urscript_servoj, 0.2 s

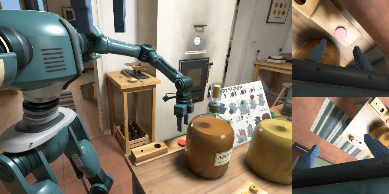R joints 123 46 -80 103 -58 115 -114, 366 -199 550, 0 0 -100, 0 100 0, 110. L joints 74 45 -97 85 78 -67 23, 509 253 116, 7 -2 -100, 35 94 0, 66. Torso joints 460. Base. Camera 501 -472 543, -22 90 -37, 97 24 1
servoj([2.1381, 0.7959, -1.4046, 1.7908, -1.0124, 2.0080, -1.9848]) # right
rq_move(0) # right
servoj([1.2878, 0.7862, -1.6977, 1.4847, 1.3577, -1.1618, 0.3986]) # left
rq_move(103) # left
set_torso([0.460])
set_base([0.000, 0.000, 0.0000])

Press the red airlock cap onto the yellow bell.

servoj([1.2153, 0.7590, -1.7054, 1.4234, 1.3224, -1.0768, 0.3378]) # left
set_base([0.000, 0.000, -0.0001])
